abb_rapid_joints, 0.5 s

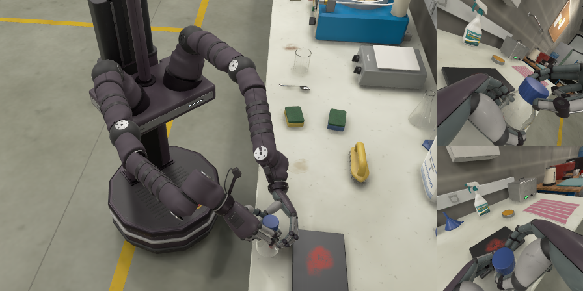R joints 23 81 77 28 118 -46 -162, 889 -126 136, 14 69 -71, 98 -20 0, 55, tips 15 7 140, 24 77 141, 7 78 141, -9 32 70, -22 32 63. L joints -5 77 23 44 11 2 17, 888 -118 60, 27 -87 -42, -96 -29 0, 62, tips 15 -3 140, 21 -79 141, 4 -80 141, -12 -79 136, -28 -75 121. Torso joints 530. Camera 1390 -688 1209, -56 43 -71, 61 79 -1
T_ROB_R: MoveAbsJ [22.8,80.8,76.7,28.0,118.3,-46.1,-161.8], vmax, fine, tool0;
T_ROB_R: g_MoveTo 55.2;
T_ROB_R: Set_thumb [14.9,7.1,139.6];
T_ROB_R: Set_index [23.7,76.9,140.9];
T_ROB_R: Set_middle [6.6,77.7,140.9];
T_ROB_R: Set_ring [-8.7,32.0,69.7];
T_ROB_R: Set_little [-22.2,31.9,62.8];
T_ROB_L: MoveAbsJ [-5.4,77.2,23.3,44.2,11.4,2.2,17.0], vmax, fine, tool0;
T_ROB_L: g_MoveTo 61.5;
T_ROB_L: Set_thumb [14.8,-2.8,140.1];
T_ROB_L: Set_index [20.9,-78.9,140.9];
T_ROB_L: Set_middle [4.3,-79.7,140.5];
T_ROB_L: Set_ring [-12.1,-79.2,135.9];
T_ROB_L: Set_little [-27.6,-74.9,121.0];
Set_torso [530.3];

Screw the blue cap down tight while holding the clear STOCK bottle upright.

T_ROB_R: MoveAbsJ [22.6,80.8,76.6,27.7,118.4,-46.3,-161.6], vmax, fine, tool0;
T_ROB_R: g_MoveTo 45.2;
T_ROB_R: Set_thumb [14.9,11.1,139.7];
T_ROB_R: Set_index [23.7,70.9,140.9];
T_ROB_R: Set_middle [6.6,71.7,140.9];
T_ROB_R: Set_ring [-8.8,32.5,69.0];
T_ROB_R: Set_little [-22.2,31.9,62.9];
T_ROB_L: MoveAbsJ [-5.4,77.2,23.2,44.3,11.4,2.1,17.0], vmax, fine, tool0;
T_ROB_L: g_MoveTo 46.5;
T_ROB_L: Set_thumb [14.8,-31.8,136.1];
T_ROB_L: Set_index [20.0,-60.8,137.3];
T_ROB_L: Set_middle [4.6,-68.6,137.6];
T_ROB_L: Set_ring [-12.2,-74.2,135.2];
T_ROB_L: Set_little [-27.7,-74.7,120.9];
